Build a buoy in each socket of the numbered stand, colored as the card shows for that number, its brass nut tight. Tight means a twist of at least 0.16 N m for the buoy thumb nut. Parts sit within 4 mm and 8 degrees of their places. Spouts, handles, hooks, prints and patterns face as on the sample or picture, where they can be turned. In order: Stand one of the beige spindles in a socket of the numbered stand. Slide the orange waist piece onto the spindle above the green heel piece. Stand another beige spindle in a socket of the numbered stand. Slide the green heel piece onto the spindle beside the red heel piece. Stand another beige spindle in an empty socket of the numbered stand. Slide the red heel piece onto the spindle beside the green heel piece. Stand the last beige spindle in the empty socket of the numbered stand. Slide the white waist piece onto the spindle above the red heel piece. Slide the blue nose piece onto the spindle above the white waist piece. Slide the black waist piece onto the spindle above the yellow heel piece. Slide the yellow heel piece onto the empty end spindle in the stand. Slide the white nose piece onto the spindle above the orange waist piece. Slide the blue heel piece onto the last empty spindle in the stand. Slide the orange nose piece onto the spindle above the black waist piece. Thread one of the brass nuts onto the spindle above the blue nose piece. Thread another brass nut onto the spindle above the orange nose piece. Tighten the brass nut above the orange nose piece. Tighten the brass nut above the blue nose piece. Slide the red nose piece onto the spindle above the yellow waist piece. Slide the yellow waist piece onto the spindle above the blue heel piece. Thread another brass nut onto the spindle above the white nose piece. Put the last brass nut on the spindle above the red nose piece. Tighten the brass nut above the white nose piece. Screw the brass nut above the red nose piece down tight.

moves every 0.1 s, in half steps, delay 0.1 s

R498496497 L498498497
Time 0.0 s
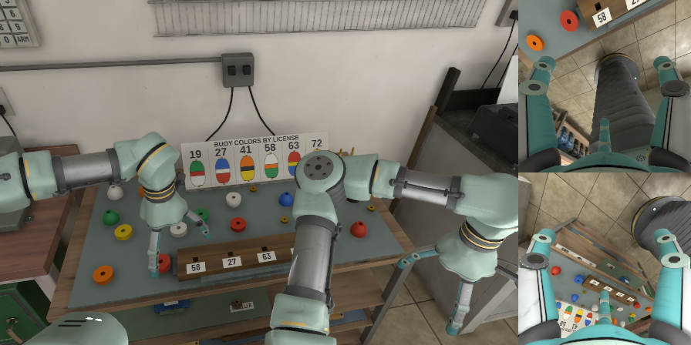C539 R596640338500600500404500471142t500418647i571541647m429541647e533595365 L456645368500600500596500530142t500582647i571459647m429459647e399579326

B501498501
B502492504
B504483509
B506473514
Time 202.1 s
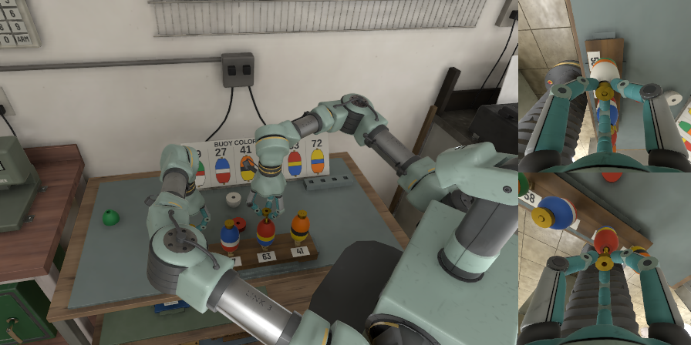C539 R511665413499600500598501522022t500481646i516509646m484509645e571606451 L458673402501600500446501584022t500519646i516491646m483490646e471611333

L502496496500630500500
L502496496502630499500
L502496496502630499500
L502496496500630500500
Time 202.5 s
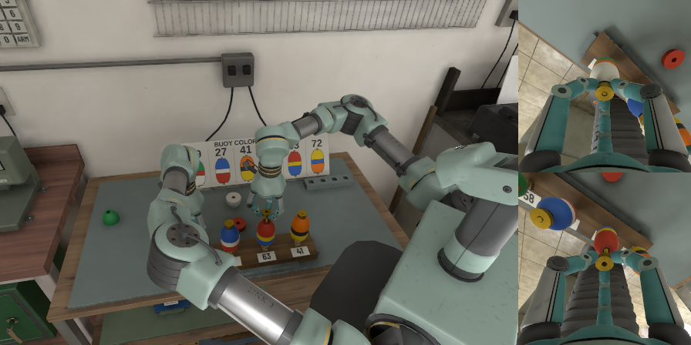C539 R511666413499600500598501522022t500481646i516509646m484509645e571607451 L458673402500600499523501597022t500519646i516490646m483490646e472609333

L503496498500630500500
L503496498500630500500
L502496499500630500500
L500496497500630500500
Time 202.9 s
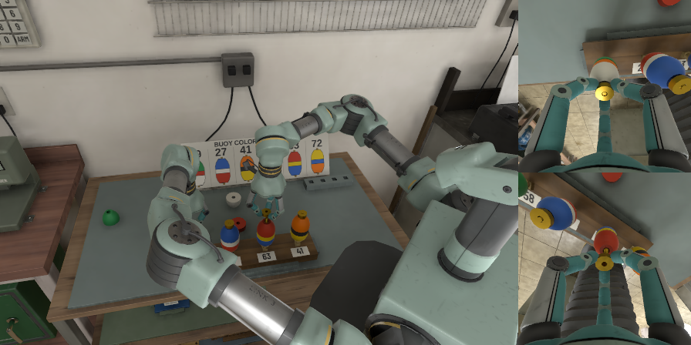C539 R511666413499600500598501522022t500481646i516509646m484509645e571607451 L458673402500600499586500552022t500519646i516490646m483490646e472608333

L502496499500630500500
L503496498500624500500
L503498498500610500500
L502498496500582500500
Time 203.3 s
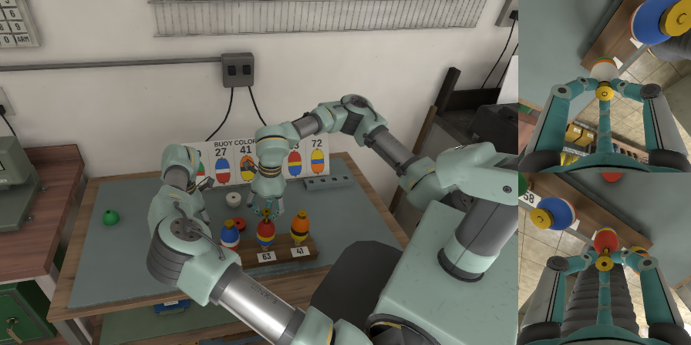C539 R511666413499600500598501522022t500481646i516509646m484509645e571607451 L458673402500600500597500476022t500519646i516490646m483490646e473606333

L502496496500546500500
L502496496
hold
hold
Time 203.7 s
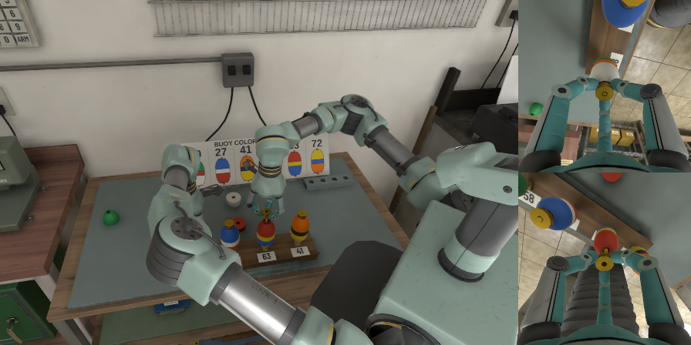C539 R511666413499600500598501522022t500481646i516509646m484509645e571607451 L458673402499600500581500442022t500519646i516490646m483490646e473606333

hold
hold
R503498498
Rm512492494
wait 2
R504510499 Lt500492497i490507495m511505495
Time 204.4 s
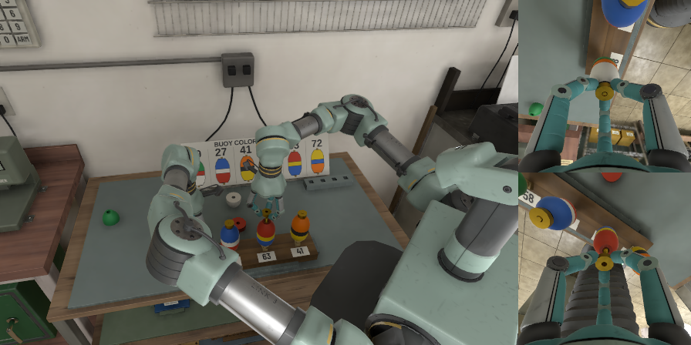C539 R512666413499600500598501522022t500481646i516509646m483509645e571607451 L458673402500600500582500442022t500519646i516490646m483490646e473606333

R507522500 L502496499500494500500t500497499i497502499m504502499
R507528500 L502496499500468500500t500501500i501500500m499500500
R504520499 L503498498500436500500t500502500i502499500m498499500
L502498496500404500500t500503500i502498500m497499500e499516506
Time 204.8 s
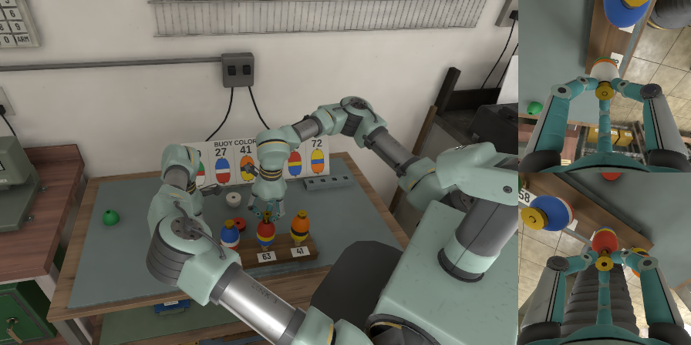C539 R512670413499600500598501522022t500481646i516509646m483509645e572609452 L458673402500600500587500451025t500520646i518490647m482489647e473606333

Rt500513494i485490492m516492492 L502498496500384500500t500504500i503498500m496498500
R502506499t500515493i482488490m518491490 L500498497500374500500t500509500i509495500m492495500
Rt500517491i480487487m521489488 L500498500500370500500t500508500
L502498499501370502500t500506500
